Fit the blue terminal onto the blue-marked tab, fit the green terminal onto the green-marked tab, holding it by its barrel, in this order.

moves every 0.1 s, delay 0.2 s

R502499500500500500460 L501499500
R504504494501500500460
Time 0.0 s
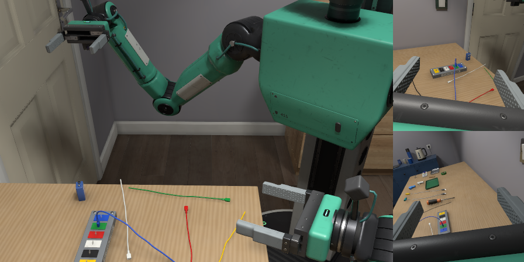C533 R422584483480509402402504521110e476659556 L525608370412507547547513587110e630670377

R507511485503499500460
R511520475507498499460
R515528467512497498460
R516533462515497497477
R516534462515497498500
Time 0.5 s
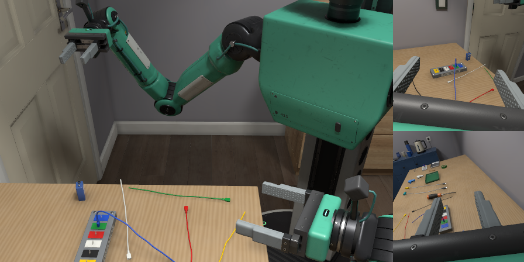C533 R426592473482519403402504519029e477659558 L525608370412508547547513587110e630670377

R516534463515496498500
R517535462516496498500
R516534462515496498500
R516535462515496498500e478480494
R515535463516496499500e476480489
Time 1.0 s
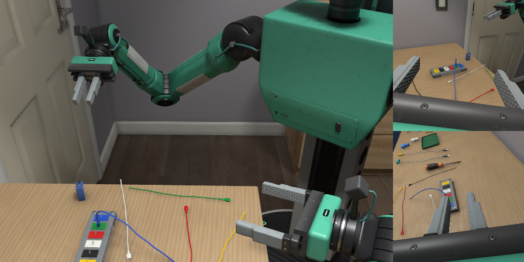C533 R433611453489545411401503513024e471651561 L525608370412508547547513587110e630670377

R515535464516496499500e475481482
R515534465515497499500e476486475
R514536464515497500500e479494466
R512536465516496500500e482500459
R511535466515496500500e486504454
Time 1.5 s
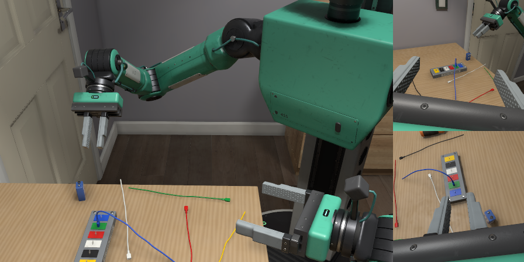C533 R441631434495568427400501508024e459644550 L525608370412508547547513587110e630670377

R509534469513497500500
R507530474509498500500
R504524481505499500500 L502499501
R502518486
R501511492
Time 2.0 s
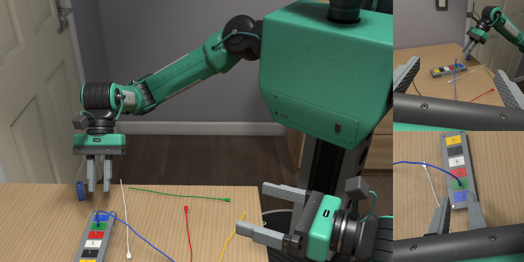C533 R444648419498582442400500504024e456647532 L525608370412507547547513587110e630670377

R501504496
hold
hold
R501499501
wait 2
R502498501
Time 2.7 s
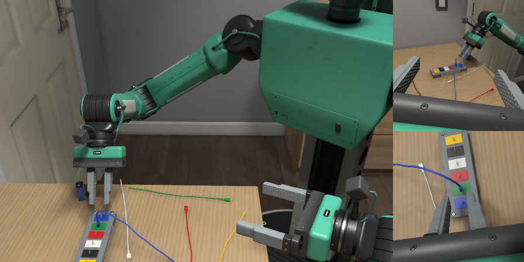C533 R444651416498582443400500504024e456648530 L525608370412507547547513587110e630670377

hold
R501498501
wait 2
R500505495
R499512490
R498515486
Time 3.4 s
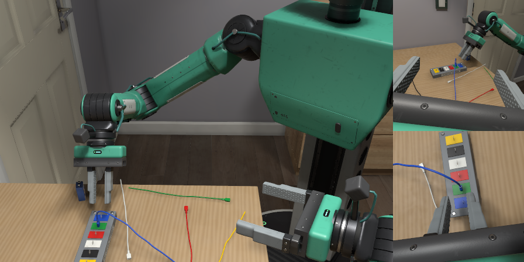C533 R444651416498582443400500504024e457648530 L525608370412507547547513587110e630670377

R498515486
R499512489
R500508492
R500504496
hold
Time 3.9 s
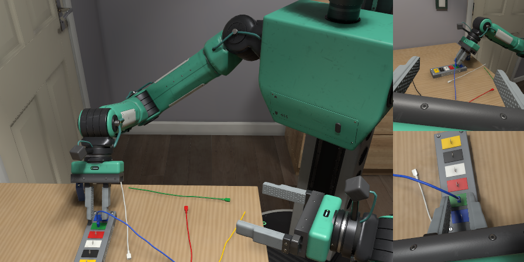C533 R443659410498582443400500504024e458651525 L525608370412507547547513587110e630670377

hold
hold
R501499501500500501476
hold
hold
R501498500
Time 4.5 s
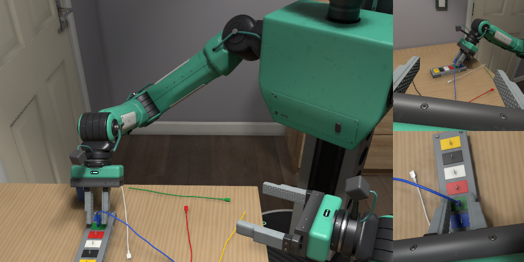C533 R443659409497582443400500504010e458651525 L525608370412507547547513587110e630670377

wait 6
R501497499
hold
hold
R501489499
R501481499
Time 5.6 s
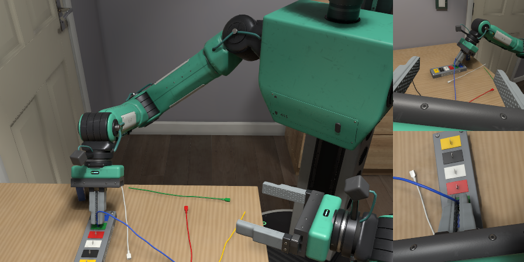C533 R443659409498582443400500504005e458651525 L525608370412508547547513587110e630670377

R501476499
R501476500
R502491501
hold
R500500500
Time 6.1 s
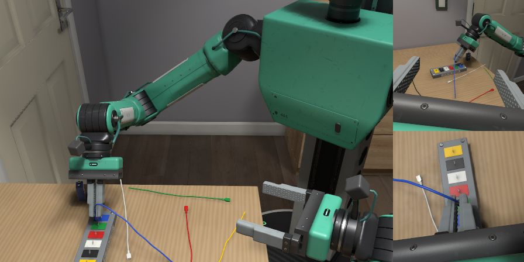C533 R443652409497582442400499504005e456649523 L525608371412507547547513587110e630670377

hold
hold
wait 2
R501500501
Re502503497
hold
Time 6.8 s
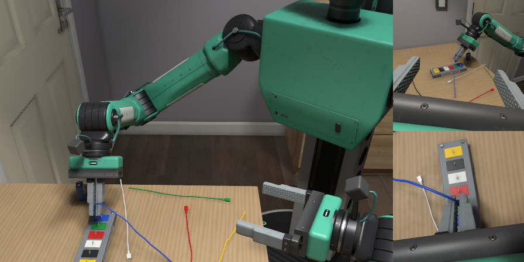C533 R443653409497582443400500504005e456649523 L525608370412507547547513587110e630670377

hold
hold
R501499509
R501500516
R501503518
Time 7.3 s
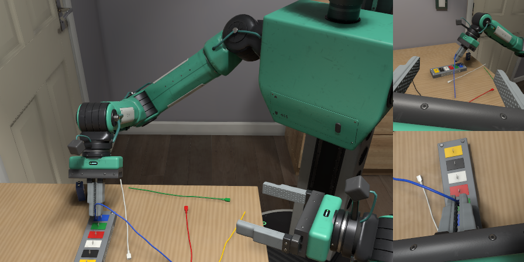C533 R443653410497582443400499504005e457650524 L525608370412507547547513587110e630670377

R501506513
R501508507
R501508502501500500500
R501505501
hold
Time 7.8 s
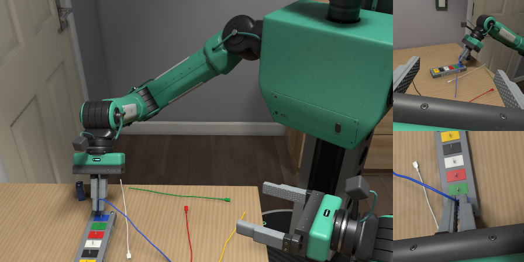C533 R443656416498582443400500504005e458650531 L525608370412507547547513587110e630670377

hold
hold
R501500500
R501501500
R502503500
R502504500
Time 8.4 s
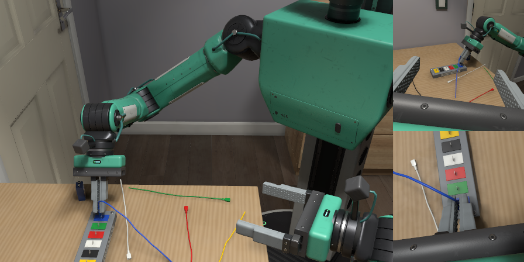C533 R443657416497582443400500504005e458650531 L525608370412507547547513587110e630670377

R501505500
R501506500
hold
hold
R501512500
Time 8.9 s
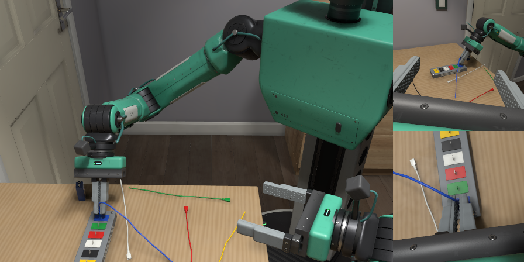C533 R443658416497582443400499504005e458650531 L525608370412507547547513587110e630670377

R501518501
R501520501501500499500
R501520500
hold
hold
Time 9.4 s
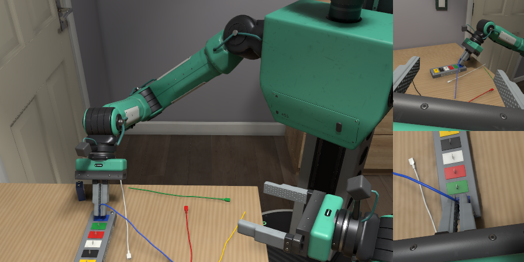C533 R443660416497581441400499504005e459651533 L525608371412507547547513587110e630670377

R501510501
R501504501
R501500501
R501497501
hold
hold
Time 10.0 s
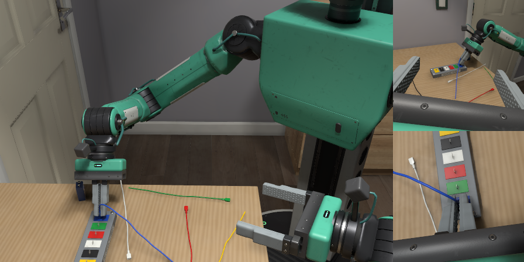C533 R443660416498582443400500504005e459651532 L525608370412507547547513587110e630670377

R501498501500500500517
hold
hold
R500500500
hold
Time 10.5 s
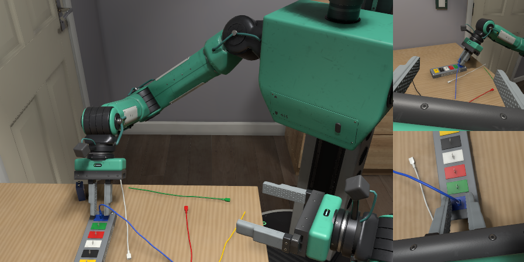C533 R443659416498582443400500504022e458650532 L525608371412507547547513587110e630670377

hold
hold
hold
R503488509
R505476517501501500500e496492507
R511471522507508500500e492489500
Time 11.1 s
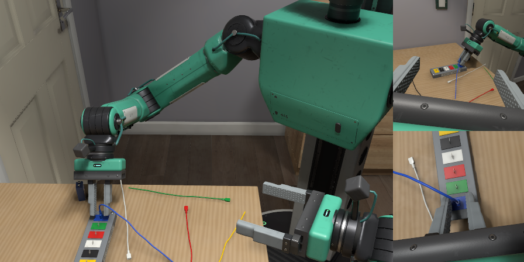C533 R443658417498582443400500504022e458650533 L525608370412507547547513587110e630670377

R517472523514516498500e489488487
R523477521518521496500e486487476
R528482518519523495500e482479473
R532488515519524493500e479470473
R534489514519524492500e479466473
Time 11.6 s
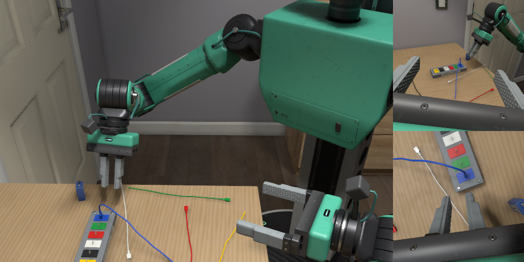C533 R452646428489593465405501531022e452642527 L525608370412507547547513587110e630670377

R536492513518524490500e483469473
R538493512517524489500e486473474
R539495510516524487500e489476477
R540496508515524486500e491478482
R541497507513524484500e492476488
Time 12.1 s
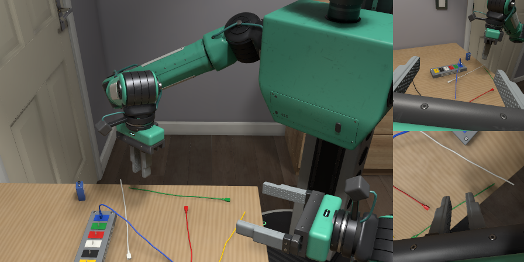C533 R471642434498600497428500569022e444627514 L525608370412507547547513587110e630670377

R542498506512524483500e492476495
R542499505510525482500e493477500
R542500503509525482500e494480505
R541502502507524481500e498494509
R541503501505524480500e502508513
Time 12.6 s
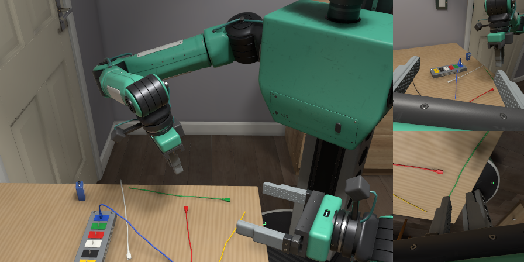C533 R492642437529595511464500593022e440615512 L525608370412507547547513587110e630670377

R540506500503524480500e505519518
R538509498502524480500e508526522
R533515497500522482500
R526520498499517486500
R516522499499510492500
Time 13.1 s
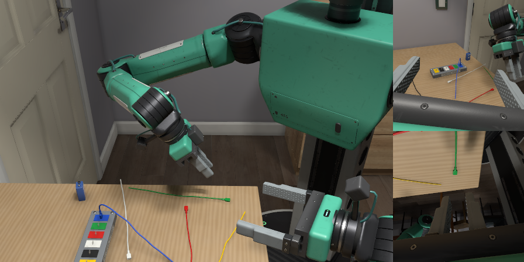C533 R511647436561579496506500600022e443624522 L525608370412507547547513587110e630670377

R508520499
R503512500500501499500
R501504500
hold
hold
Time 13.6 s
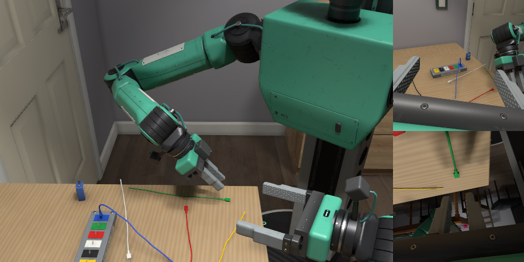C533 R515655436566574490514500599022e445628526 L525608370412507547547513587110e630670377

R502510501501502500500
R504520502502504501500
R504522502501504501500
R502517501500502500500
R501510500
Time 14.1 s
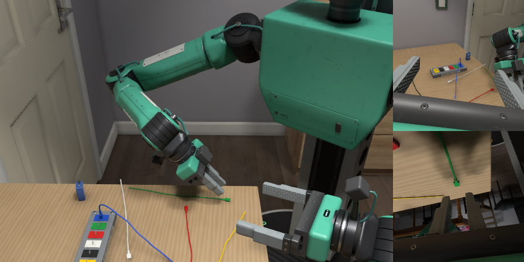C533 R516661436565575489519499598022e446630528 L525608370412507547547513587110e630670377

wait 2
R501499501
hold
R503502501
R504505500499500500500
R505507500
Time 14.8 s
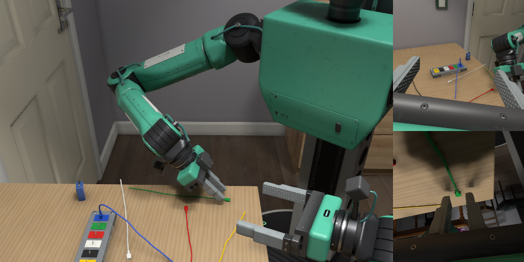C533 R516664436566575488519499598022e447632529 L525608370412507547547513587110e630670377

R505506500499501501500
R503503500
hold
hold
R501501500500500500478
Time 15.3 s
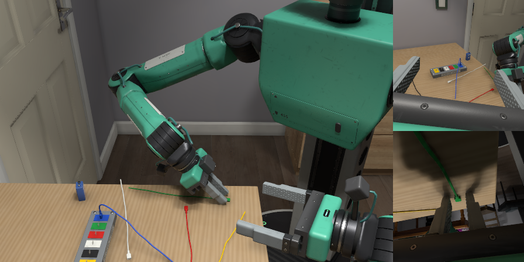C533 R518667436565575487520500598022e447633529 L525608370412507547547513587110e630670377

hold
hold
hold
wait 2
R501487499
R500472499500500501500
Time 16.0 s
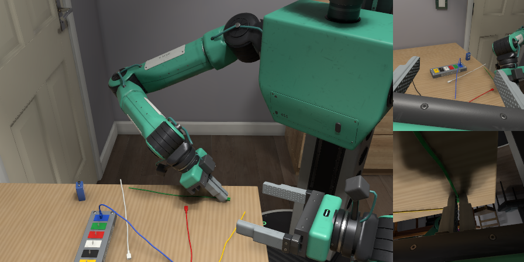C533 R518667437565575487519500598004e447633529 L525608370412507547547513587110e630670377

R493458498501499508500
R484454496503498515500
R473457492504497522500
R463465489505496528500
R454472485506496531500
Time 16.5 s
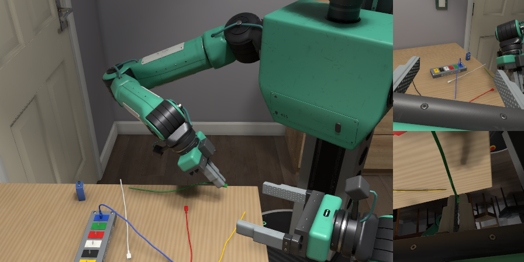C533 R513650435554584490518500598004e442622519 L525608370412507547547513587110e630670377

R449478483506497531500
R446485481505497531500e494455469
R444489481504497532500e494443477
R443493481504496532500e497442481
R442496481503496531500
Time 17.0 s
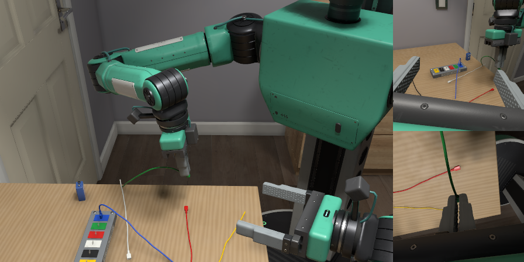C533 R487637426503600500512500599004e438600502 L525608370412507547547513587110e630670377

R442501480503497531500e504456481
R443507480503497531500e505463480
R445512480502496532500e506479479
R452520483502496530500
R465527489501497523500
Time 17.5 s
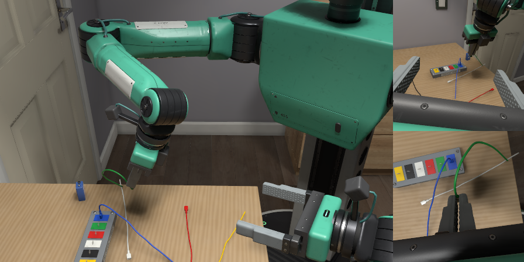C533 R460637416455589504508500600004e440582494 L525608370412507547547513587110e630670377

R479531493500498515500
R491528497
R498522500500499503500
R500512501
hold
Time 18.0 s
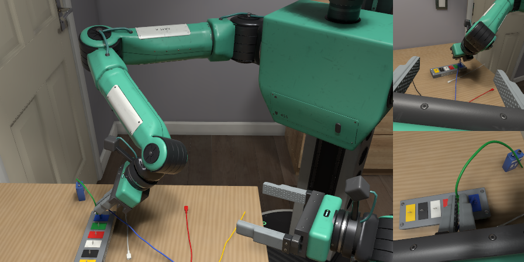C533 R444650410427568503504501600004e442587486 L525608370412507547547513587110e630670377

hold
hold
R499504501
R498508502500501499500
R498508502
R499505501
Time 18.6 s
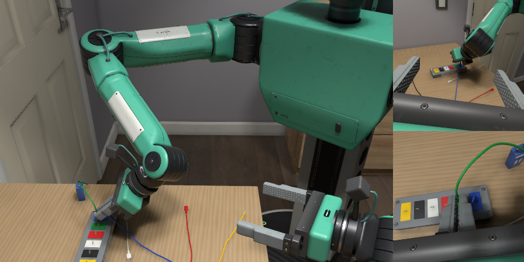C533 R444654410426568502504500600004e442588485 L525608370412507547547513587110e630670377

hold
R501500501
hold
hold
R501500500
R501502500
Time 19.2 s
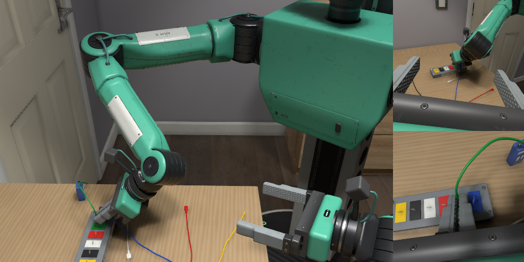C533 R443656410427568503504500600004e442589485 L525608370412507547547513587110e630670377

R501503500
R501504501
R500505501
R500506501
R500506501
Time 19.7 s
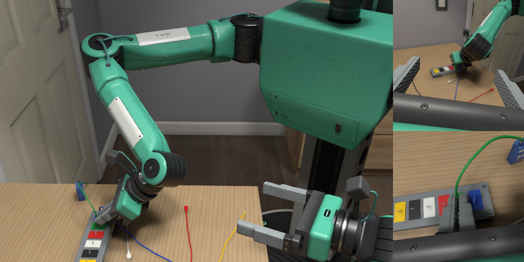C533 R443657410426567503505500600004e442590485 L525608370412507547547513587110e630670377

hold
hold
R500512501e501502497
R499517502
R499518502
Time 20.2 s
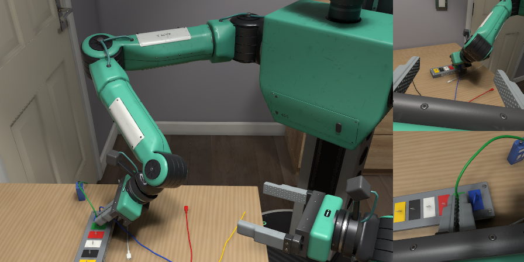C533 R443657410426567503505501600004e442590485 L525608370412507547547513587110e630670377

R499517502
hold
hold
R498514502
hold
R498513502
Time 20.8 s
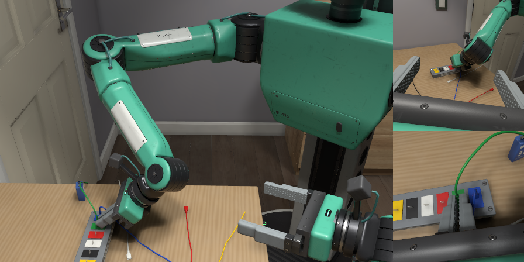C533 R444659410425566503505501600004e443591483 L525608370412507547547513587110e630670377

R499508501
R499503501
R499500501
R499497501
R499496501
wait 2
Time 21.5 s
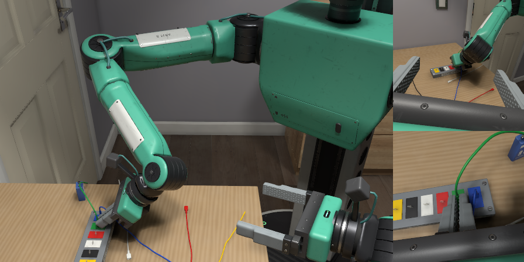C533 R444659410427568503504500600004e442590485 L525608370412507547547513587110e630670377

hold
R499497501500500502514
R499498501
hold
hold
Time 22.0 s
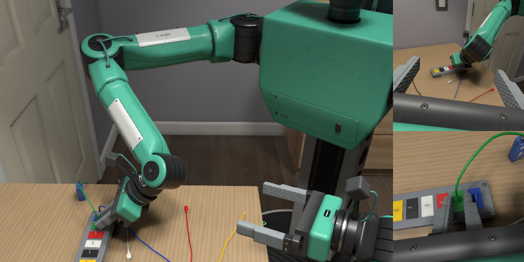C533 R443658410427568503504500600018e442590485 L525608370412507547547513587110e630670377

hold
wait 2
R508491500
R515481500
R519469499
R519462500e504474492
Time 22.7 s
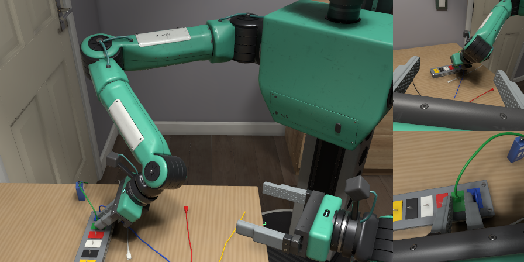C533 R445656410426568503504500600018e442589484 L525608370412507547547513587110e630670377

R516457500e507455491
R513456500e509449493
R511460500e511453495
R509466501e510464497
R507472501e507476499
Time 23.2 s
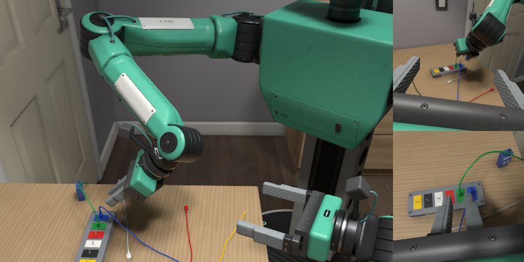C533 R454636410426568503504500600018e446568481 L525608370412507547547513587110e630670377

R505480501e506482499
R503488500e504488499
hold
R500499501
hold
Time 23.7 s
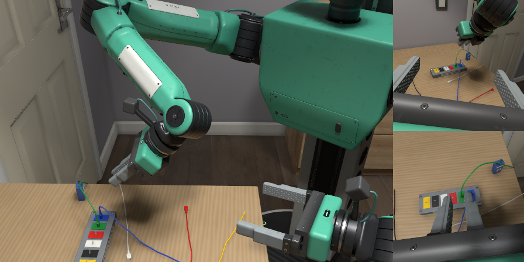C533 R456625410427568503504500600018e449559481 L525608370412507547547513587110e630670377

hold
hold
hold
hold
hold
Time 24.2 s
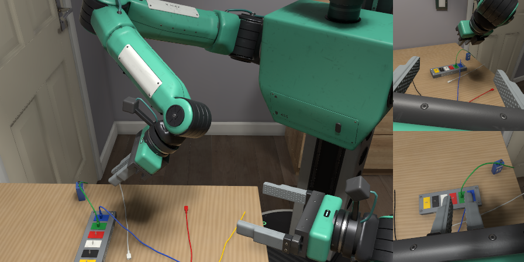C533 R456626410427568503504500600018e449559481 L525608370412507547547513587110e630670377

hold
hold
hold
hold
hold
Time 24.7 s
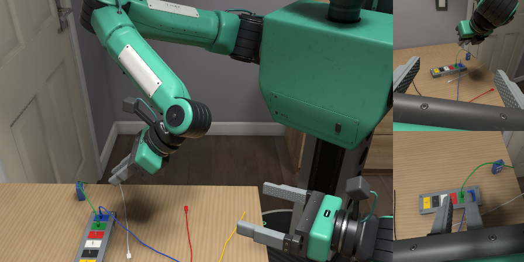C533 R456626410427568503504500600018e449559481 L525608370412507547547513587110e630670377

done
